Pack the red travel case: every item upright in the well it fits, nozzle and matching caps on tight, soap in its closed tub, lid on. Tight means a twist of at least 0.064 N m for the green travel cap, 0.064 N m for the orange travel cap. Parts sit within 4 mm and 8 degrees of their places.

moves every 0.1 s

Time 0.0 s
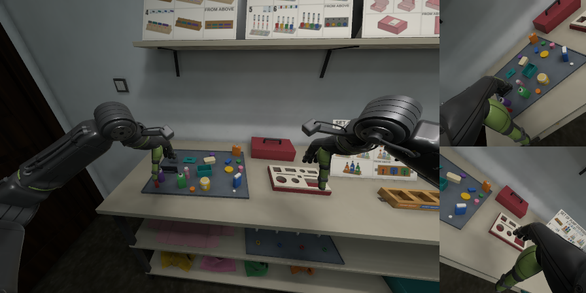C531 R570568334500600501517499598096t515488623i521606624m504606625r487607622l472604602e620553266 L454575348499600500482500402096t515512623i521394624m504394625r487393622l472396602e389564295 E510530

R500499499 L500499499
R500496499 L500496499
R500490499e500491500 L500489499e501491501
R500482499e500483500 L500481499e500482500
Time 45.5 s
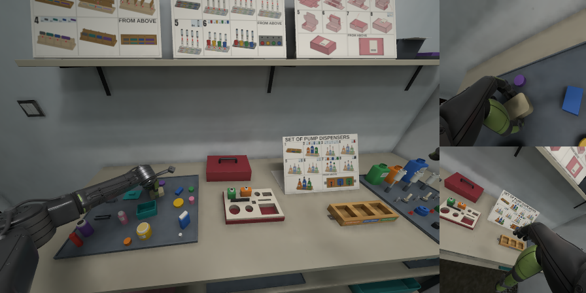C531 R596533289500600500517500598096t515488623i521606624m504606625r487607622l472604602e632541232 L420642382500600500547500412048t515484624i524422625m506421625r490460566l479461560e392577295 E510530

Lt500496500i500504500m500504500
Li499500500m500504500
Lt500502500i500499500m500501500
Lt500496500i500502500m500501500r500500499
Lt501490499i500505500m500504499r500500497l500500498
Lt501486498i499507499m500506499l501500497
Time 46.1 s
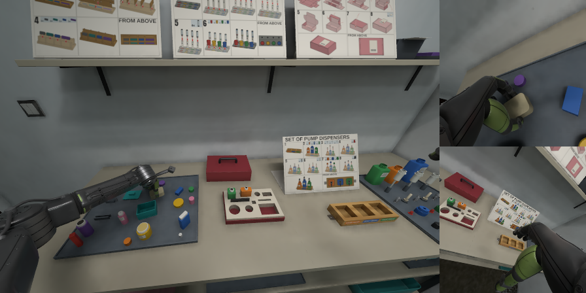C531 R596533289500600500517500598096t515488623i521606624m504606625r487607622l472604602e632541232 L420642382500600500547500412040t515480624i524425625m506425625r490460564l479461558e392577295 E510530

Li499507499r500500497
Lt501486497i499508498m500508498r500500497l501499497
Li499508499r500500497
Lr500500497l500500498
L500497499r500500497l500500498
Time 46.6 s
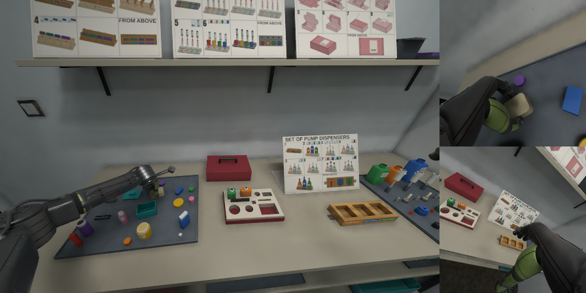C531 R596533289500600500517500598096t515488623i521606624m504606625r487607622l472604602e632541232 L420642382500600500547500412039t515480624i524426625m506426625r490460560l479460555e392577295 E510530

L500486497
L500473494500501500500r500499498l500499498
L499465481500503500500
L499466467499505499500
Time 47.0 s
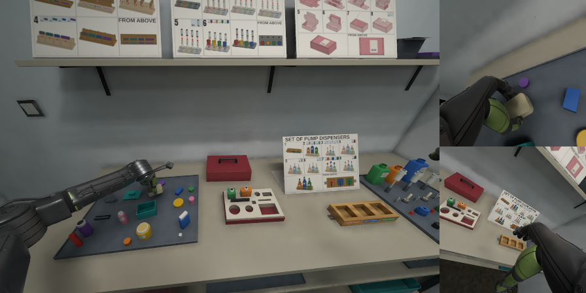C531 R596533289500600500517500598096t515488623i521606624m504606625r487607622l472604602e632541232 L420634380500600500546500411039t515480624i523426625m506426625r490459558l479460552e388574292 E510530

L498478455499506499500r499499499l500499499e473482470
L498491450499507499500
L499502458499506499500
L500506471499505498500r500499499l500499499
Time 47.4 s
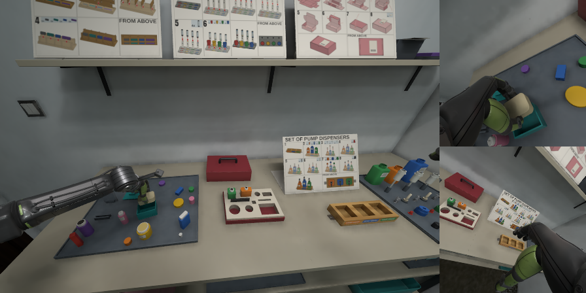C531 R596533289500600500517500598096t515488623i521606624m504606625r487607622l472604602e632541233 L420627360501600499537499407039t515480624i523426625m506426625r490458557l478459551e378568279 E510530

L500505484
hold
hold
L500499499
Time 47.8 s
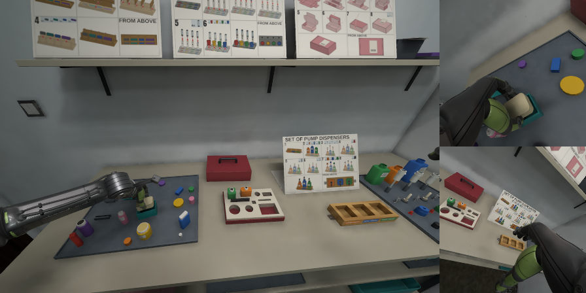C531 R596533289500600500517500598096t515488623i521606624m504606625r487607622l472604602e632541232 L420629355502600499535498406039t515480624i523426625m506426625r490458556l478458551e376567276 E510530

L500499499
L499502499500501501500
L499505499
L500505500501501500500
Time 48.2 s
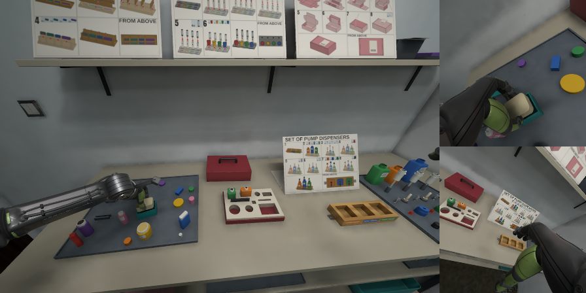C531 R596533289500600500517500598096t515488623i521606624m504606625r487607622l472604602e632541232 L419631356502600498534498406039t515480624i523426625m506426625r490458556l478458551e376567276 E510530

L500503500
L500502499
L500503499
L500506499
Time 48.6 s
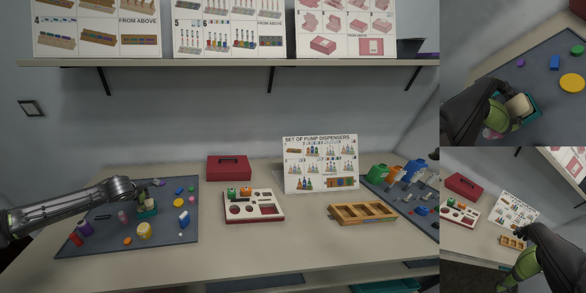C531 R596533289500600500517500598096t515488623i521606624m504606625r487607622l472604602e632541232 L419632356502600499533499406039t515480624i523426625m506426625r490458556l478458551e376568276 E510530

L500508499
L500505499
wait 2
L500500498t500493499i500504499m500503499
Lt501500500i500501500m500501500
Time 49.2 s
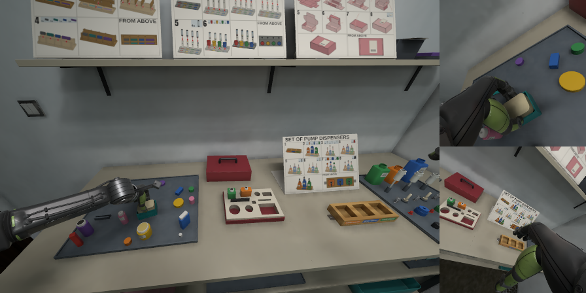C531 R596533289500600500517500598096t515488623i521606624m504606625r487607622l472604602e632541232 L419634356502600499533499406039t515480624i524426625m506426625r490458556l478458551e376569276 E510530

Lt500502500i500498500m500498500
L499500499t500504500i500496500m500496500
Li500496500
hold
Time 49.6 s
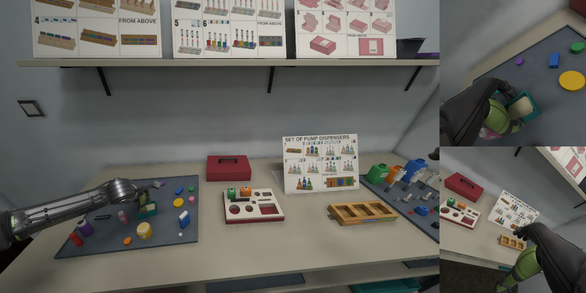C531 R596533289500600500517500598096t515488623i521606624m504606625r487607622l472604602e632541233 L419635356502600499534499406047t515484624i524422625m506423625r490458556l478458551e376569276 E510530

Lr500501502l500501502
Li500499500r500501504l500501503
L500495500m500499501r500503505l501502506
L498490501500501500500r500501506l501501503
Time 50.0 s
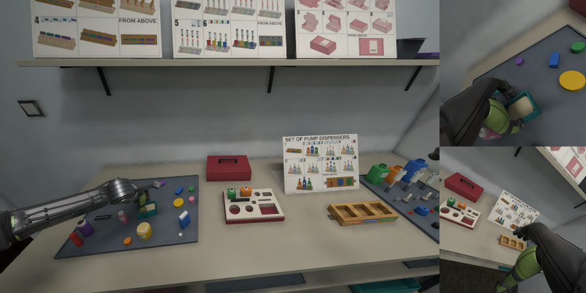C531 R596533289500600500517500598096t515488623i521606624m504606625r487607622l472604602e632541232 L419635356502600499533498406049t515485624i524421625m506422625r490459559l478459553e376568276 E510530

L493489504500502500500
L487492509500503500500r500499503l500500502
L481495513500504501500t500488500i500512500m500512500r500500503l500501504
L477496517501506501500
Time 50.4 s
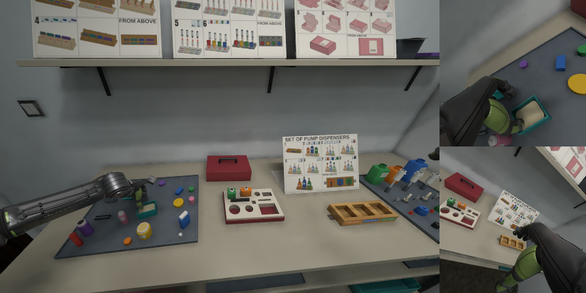C531 R596533289500600500517500598096t515488623i521606624m504606625r487607622l472604602e632541232 L414631360501600499529498404044t515483624i524424626m506424626r490460565l478460558e376567275 E510530

L475497518501507500500t500489500i500513500m500513500
L473498518501507500500t500497500i500506500m500506500
L473499518501506501500t500498500i500504500m500504500
L474500518501506501500t500497500
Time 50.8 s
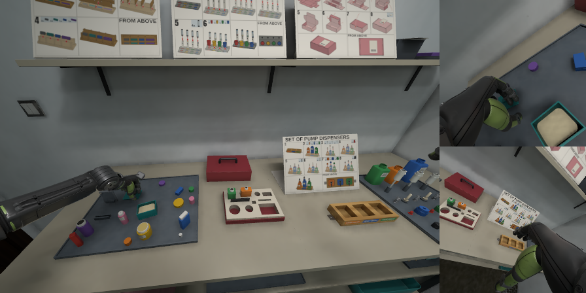C531 R596533289500600500517500598096t515488623i521606624m504606625r487607622l472604602e632541232 L403631368501600499519499402022t515473624i524436626m506436626r490460566l478461560e376567275 E510530

L475501518501506501500t500498499i500502499m500502499
L476503517501506501500t501493498i499504499m500504498r500500498l501500498
L479506515500505500500t500499500i500499500m500499500r499500500l501500500
L484510510500504500500m500498501r500500501
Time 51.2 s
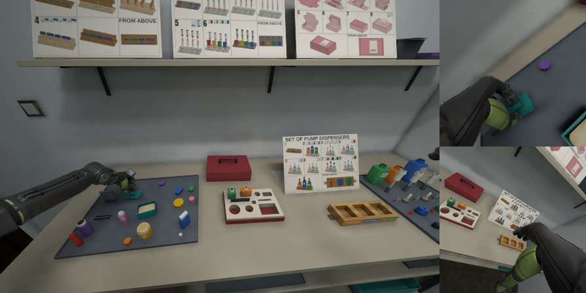C531 R596533289500600500517500598096t515488623i521606624m504606625r487607622l472604602e632541232 L393632375500600500511500401014t516468623i523439625m506439624r490460565l479461559e378569279 E510530

L490509506501503501500m500498501r500500501l500500501e504502507
L497504502
L500499499
hold
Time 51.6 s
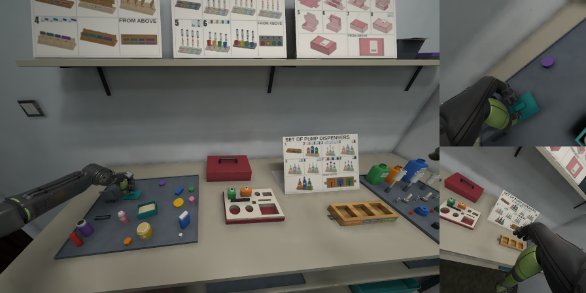C531 R596533289500600500517500598096t515488623i521606624m504606625r487607622l472604602e632541232 L390636378500600500508500400018t515470624i524436625m506437625r490460566l479461560e379569280 E510530

hold
L500499499
L500500500
L501507501
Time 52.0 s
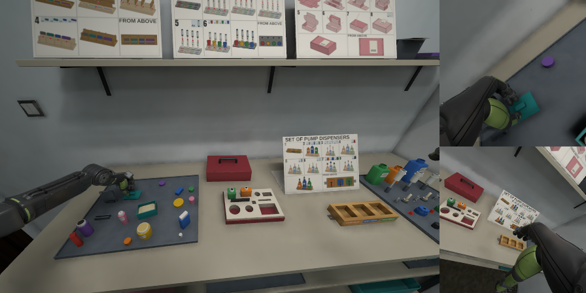C531 R596533289500600500517500598096t515488623i521606624m504606625r487607622l472604602e632541232 L390636378500600500508500400018t515470624i524436625m506437625r490460566l479461560e379569281 E510530

L501513502
L501513502500501499500
L501509502
L500504501
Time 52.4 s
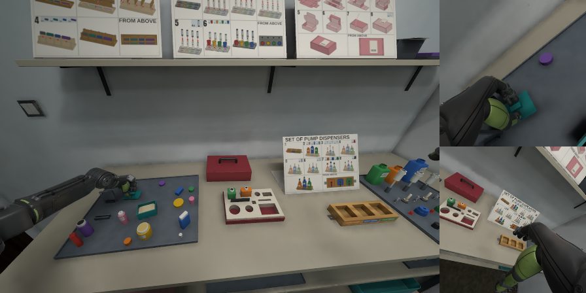C531 R596533289500600500517500598096t515488623i521606624m504606625r487607622l472604602e632541232 L390642379501600500507500400018t515470624i524436625m506437625r490460566l479461560e381572282 E510530

hold
hold
L500500499t500495500i500505500m500505500
hold
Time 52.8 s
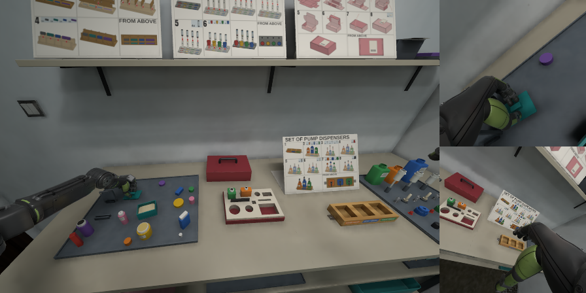C531 R596533289500600500517500598096t515488623i521606624m504606625r487607622l472604602e632541232 L390642380501600500507500400014t515469624i524439625m506439625r490460566l479461560e381572283 E510530

Li500505500m500505500
Lt500496500i500505500m500501500
Lt500496500i500501500
Lt500497499i499502499m500503499
Lt500492497i499504498m500506498r500500497l500500498
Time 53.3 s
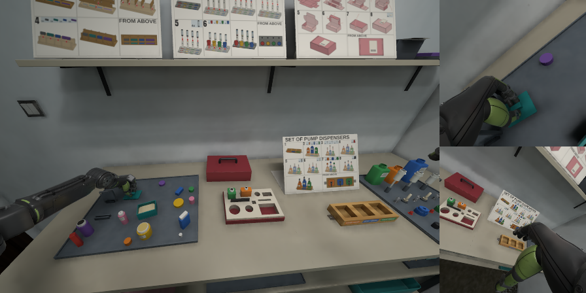C531 R596533289500600500517500598096t515488623i521606624m504606625r487607622l472604602e632541232 L390642380501600500507500400009t515465624i524442625m506442626r490460566l479461559e381572283 E510530

Lt501487495i499507497m500508496l501500497
Lr500500497
Lt501487496i499507498m499507497r500500497l501499497
Lr500500497
Lr500500497l500500498
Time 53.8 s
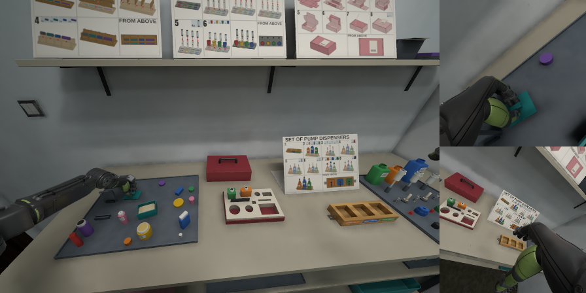C531 R596533289500600500517500598096t515488623i521606624m504606625r487607622l472604602e632541232 L390642380501600500507500400007t515465624i524442625m506442625r490460561l479460555e381572283 E510530

Lr500500497l500500498
L501498498
L502489497500499500500r500499497l500499498
L506478495500498500500
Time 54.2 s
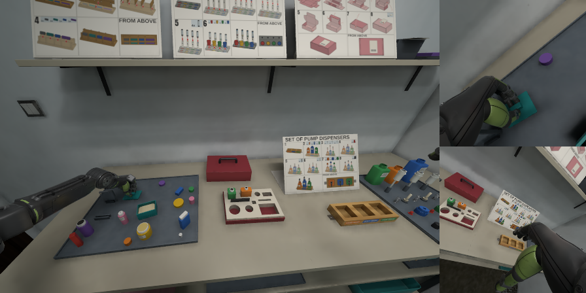C531 R596533289500600500517500598096t515488623i521606624m504606625r487607622l472604602e632541232 L390641379501600500508500400007t515465624i524443625m506442625r490460558l479460553e381571282 E510530

L515470487500496500500
L527470478500493500500r500499499l500499499
L535479471500491500500
L540487468500489500500
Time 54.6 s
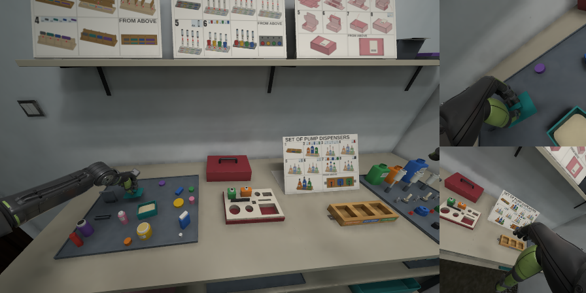C531 R596533289500600500517500598096t515488623i521606624m504606625r487607622l472604602e632541232 L401630371500600500517500401007t515465624i524443625m506442625r490459557l478458551e376567276 E510530

L540493468500489499500r499499499
L538496470500490499500
L531498475500492500500
L523498481500494500500
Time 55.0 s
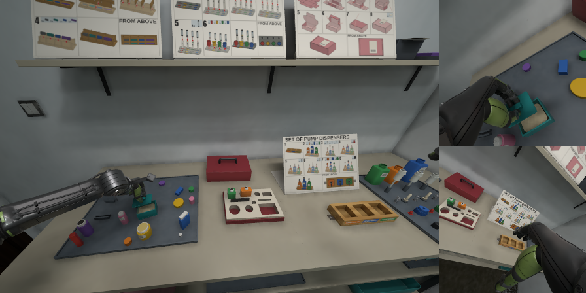C531 R596534289500600500517500598096t515488623i521606624m504606625r487607622l472604602e632541232 L416628358501600501532501405007t515465624i524443625m506442625r490458556l478458551e375567275 E510530

L512498489
hold
hold
hold
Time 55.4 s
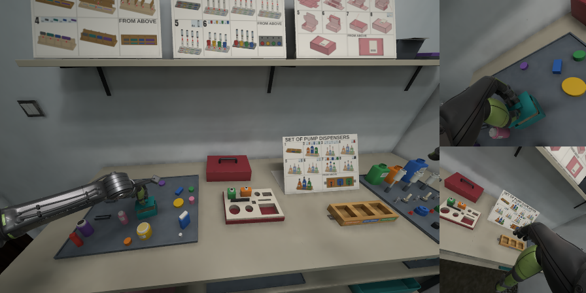C531 R596534289500600500517500598096t515488623i521606624m504606625r487607622l472604602e632541232 L419627356501600501534501406007t515465624i524443625m506443625r490458556l478458551e376567275 E510530

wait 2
L501499499
hold
L501499499
hold
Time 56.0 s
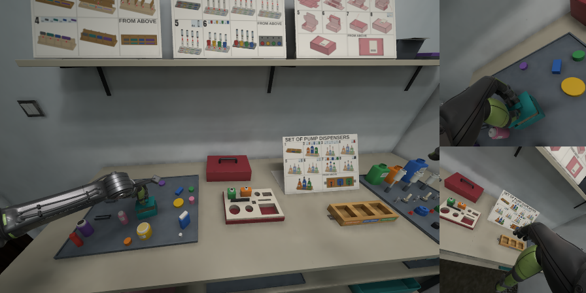C531 R596533289500600500517500598096t515488623i521606624m504606625r487607622l472604602e632541232 L419627356501600501534501406007t515465624i524443625m506443625r490458556l478458551e376567275 E510530

hold
L501502498504499505500
L502504496508499510500e503503505
L502504496507500509500e502502504
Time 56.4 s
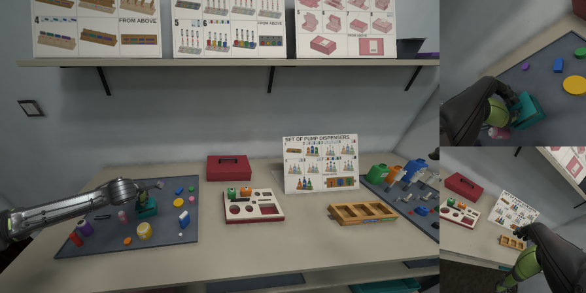C531 R596533289500600500517500598096t515488623i521606624m504606625r487607622l472604602e632540232 L420629355492599508534511407007t515465624i524443625m506443625r490458556l478458551e376568276 E510530

L501502498
L500503499501500502500
L500504499
L500504499
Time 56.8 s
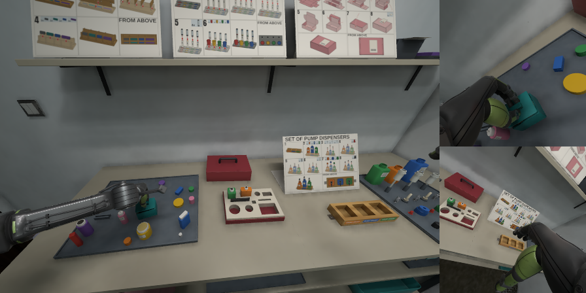C531 R596533289500600500517500598096t515488623i521606624m504606625r487607622l472604602e632540233 L420630355489599510534513407007t515465624i524443625m506443625r490458556l478458551e377568277 E510530

L500503499
L502502498
L503500498500500499500
L501501499498500496500
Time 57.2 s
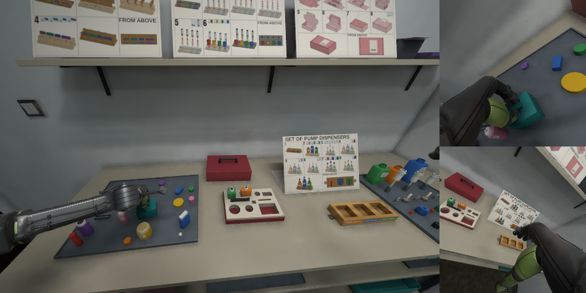C531 R596533289500600500517500598096t515488623i521606624m504606625r487607622l472604602e632540233 L421631355490599510534512407007t515465624i524443625m506442625r490458556l478458551e377569277 E510530

L498502501496500494500
L496504502495500493500
L496504501495500493500
L497503500497500495500
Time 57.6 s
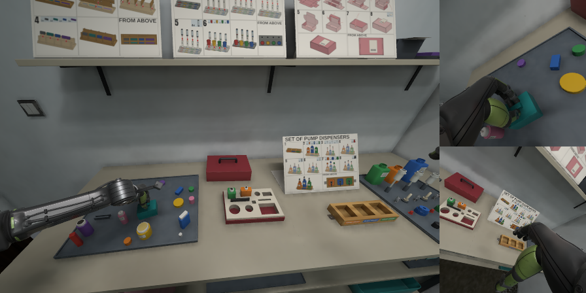C531 R596533289500600500517500598096t515488623i521606624m504606625r487607622l472604602e632540233 L420633356500600502535502406007t515465624i524443625m506442625r490458556l478458551e376568276 E510530

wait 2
Lt501490497i499505498m500505498r500499500
Lt500497499i499502499m500502499
Lt500501500i500499500m500499500r500501500
Lt500503500i500497500m500497500r500501500
Lt500503500i500497500m500497500
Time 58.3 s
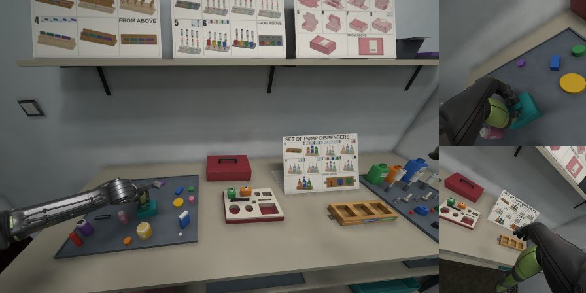C531 R596533289500600500517500598096t515488623i521606624m504606625r487607622l472604602e632540233 L420633356501600502535502406011t515466624i524440625m506440625r490458556l478458551e376568276 E510530

hold
L499500499
L499494499t500502500m500499500
L499487499t500503500
L500488499t500501500i500499500m500499500r500501502l500501501
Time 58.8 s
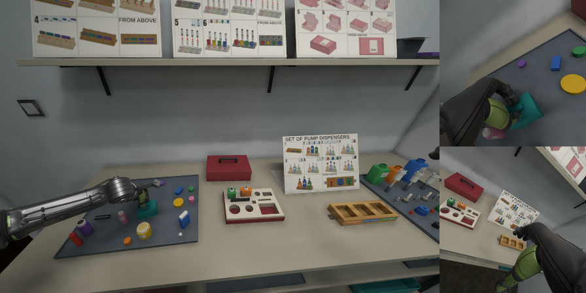C531 R596533289500600500517500598096t515488623i521606624m504606625r487607622l472604602e632540233 L419632356501600502535501406015t515469624i524439625m506439625r490458556l478458551e376567276 E510530

L500493498t500506500i500493500m500493500r500501506l500500503
Lt500517501i500481500m500481500l500501503
Lt500521500i500478500m500479500l501503504
Lt500516500m500484500r500500502l501502504
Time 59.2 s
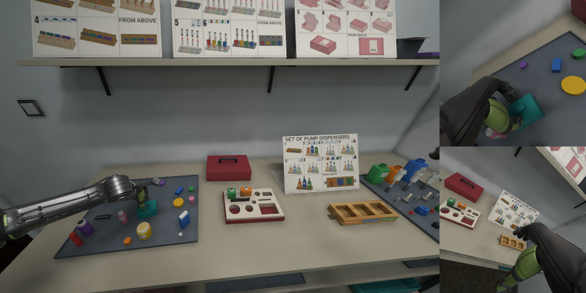C531 R596533289500600500517500598096t515488623i521606624m504606625r487607622l472604602e632540233 L419629356501600502535502406047t515484625i524422626m506422625r490459562l478460555e376567275 E510530

Lr500500502l501501503
L500500499r500500502
Lr500500502l500500502
Lr500500502
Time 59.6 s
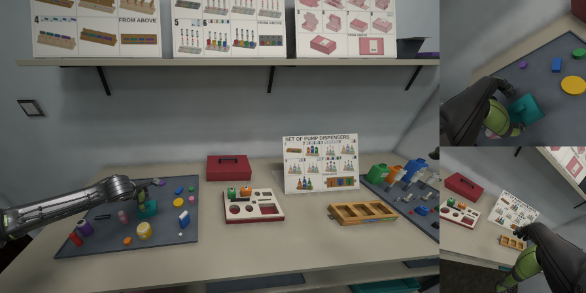C531 R596533289500600500517500598096t515488623i521606624m504606625r487607622l472604602e632540233 L419630356501600502535502406062t515492624i524415625m506415625r490460564l479461558e376567275 E510530

L500499499499500500500
hold
hold
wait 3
L500500499
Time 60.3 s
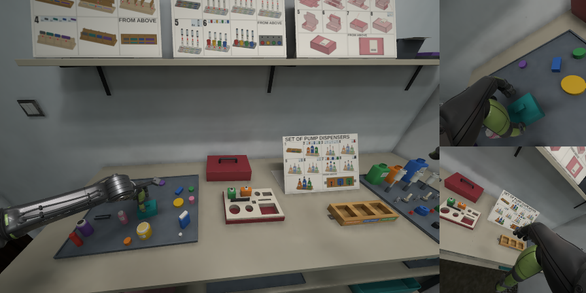C531 R596533289500600500517500598096t515488623i521606624m504606625r487607622l472604602e632540233 L419630356501600501535501406062t515492624i524415625m506415625r490460566l478461559e376567276 E510530

hold
hold
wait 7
L500500499
hold
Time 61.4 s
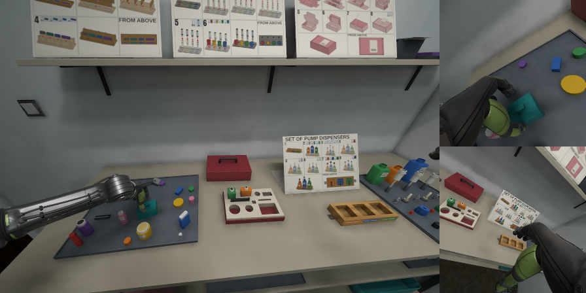C531 R596533289500600500517500598096t515488623i521606624m504606625r487607622l472604602e632540233 L419630356501600501535501406062t515492624i524415625m506415625r490460566l478461559e376567276 E510530

L500500499499500500500
hold
hold
L500499499
L500500499
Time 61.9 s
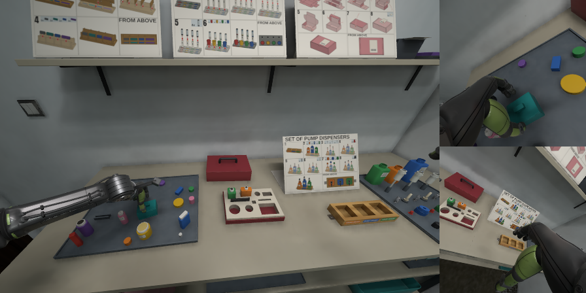C531 R596533289500600500517500598096t515488623i521606624m504606625r487607622l472604602e632540233 L419630355501600500535500406062t515492624i524415625m506415625r490460566l478461559e376567276 E510530

hold
hold
hold
L501507499
L502515499500500501500
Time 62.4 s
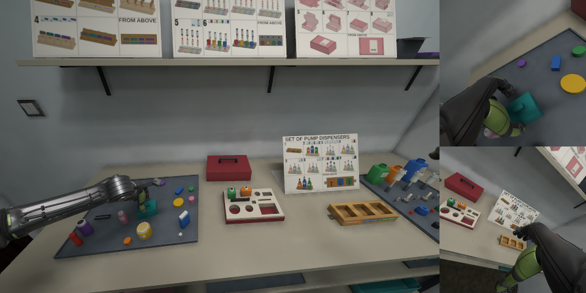C531 R596533289500600500517500598096t515488623i521606624m504606625r487607622l472604602e632540233 L419631356501600500535500406062t515492624i524415625m506415625r490460566l478461559e376568276 E510530

L501516499
L501511499
L501505498
hold
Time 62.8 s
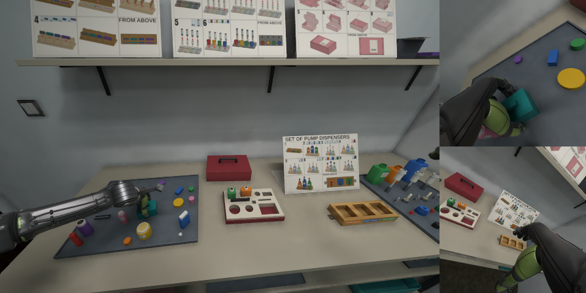C531 R596533289500600500517500598096t515488623i521606624m504606625r487607622l472604602e632540233 L420637355500600500535500406062t515492624i524415625m506415625r490460566l478461559e377570277 E510530

hold
L499499499t500494500i500505500m500505500
hold
Lt500495500i500505500m500505500
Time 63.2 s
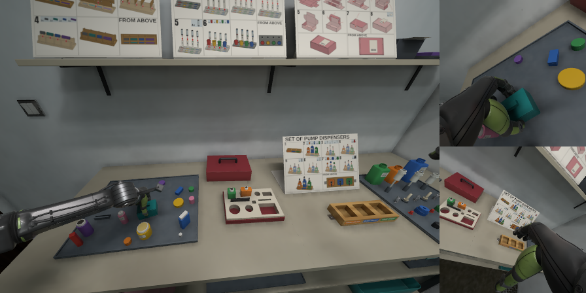C531 R596533289500600500517500598096t515488623i521606624m504606625r487607622l472604602e632540233 L420637355500600500535500406053t515487624i524419625m506419625r490460566l478461559e377570277 E510530

Lt500496500i500505500m500505500
Lt500501500i499500500m500502500
Lt500493500i499503500m500503500r500500499
Lt501484498i499507499m500506498r500500497l501499498
Lt501477496i500511498m500510497
Lt501479496r500500497l501499497
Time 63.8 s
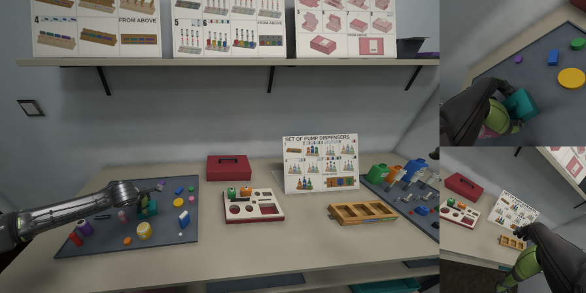C531 R596533289500600500517500598096t515488623i521606624m504606625r487607622l472604602e632540233 L420637355500600500535500406049t515485624i524421625m507421625r490459563l479460557e377570277 E510530

Lt501478496i499512499m499512498r500500497
Ll500500498
Lr500500497l500500498
Lm500511497l500500498
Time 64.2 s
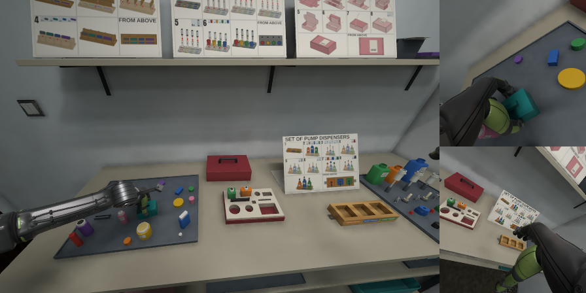C531 R596533289500600500517500598096t515488623i521606624m504606625r487607622l472604602e632540233 L420637355500600500535500406048t515485624i523421626m506421625r490459560l479460555e377570277 E510530

L500497499
L501487499r500499497l500499498
L504474499
L517463500500501500500
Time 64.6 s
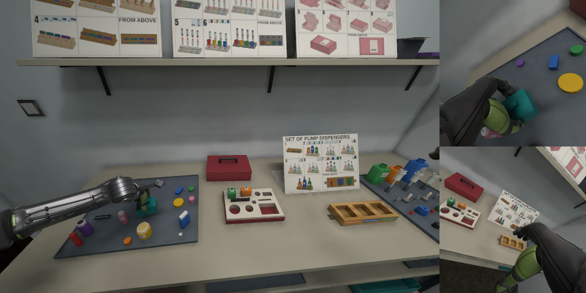C531 R596533289500600500517500598096t515488623i521606624m504606625r487607622l472604602e632540232 L422630355500600500535500406048t515485624i523421626m506421625r490459557l478459552e377568277 E510530

L532460500499502500500r500499499l500499498
L548468500499503500500e516498528
L558478499500504500500
L562487500500504500500
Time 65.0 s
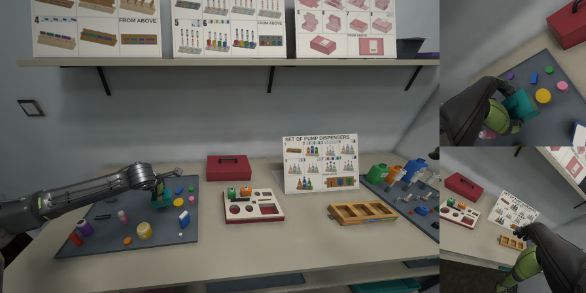C531 R596533289500600500517500598096t515488623i521606624m504606625r487607622l472604602e632540233 L440619356500600500531500405048t515485624i523422626m506421625r490458556l478458551e384568288 E510530

L562494499500504500500
L563497499500504500500
L563498499500504500500
L563498499500504500500e548505533
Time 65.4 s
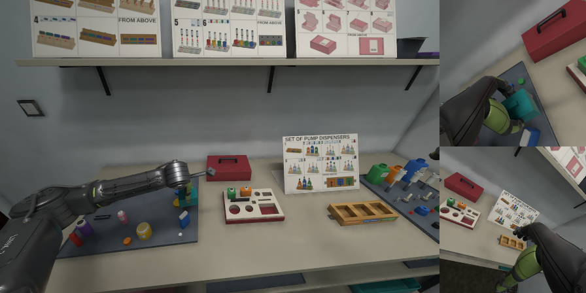C531 R596533289500600500517500598096t515488623i521606624m504606625r487607622l472604602e631540232 L471618355500600499524500403048t515485624i523422626m506421625r490458556l478458551e401573304 E510530

L562499499500504500500e550503529
L562499500500504500500e553503525
L563499499500504499500e555504520
L562499499500504499500e556502516
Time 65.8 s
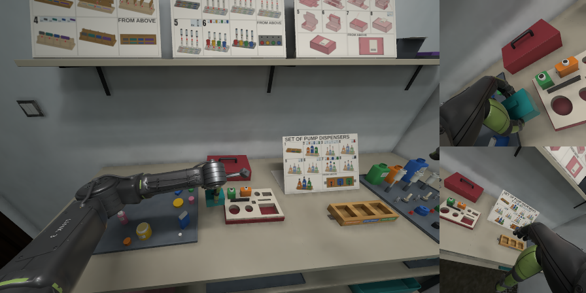C531 R596533289500600500517500598096t515488623i521606624m504606625r487607622l472604602e631540232 L495618355499600499519499402048t515485624i523422626m506421625r490458556l478458551e424575315 E510530

L561499499500504500500e556502511
L562499499501504500500e558500507
L562499499501504499500e557498502
L561501499500504499500e558496498
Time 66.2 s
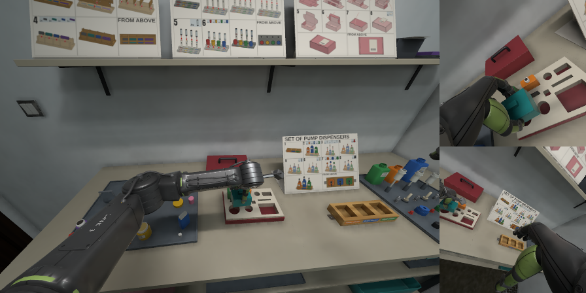C531 R596533289500600500517500598096t515488623i521606624m504606625r487607622l472604602e631541232 L526618355499600499512499401048t515485624i523422626m506421625r490458556l478458551e449575318 E510530

L560503500500504499500e559496493
L558508500501504499500e557492489
L553513499501504499500e555494485
L537519499e541503484
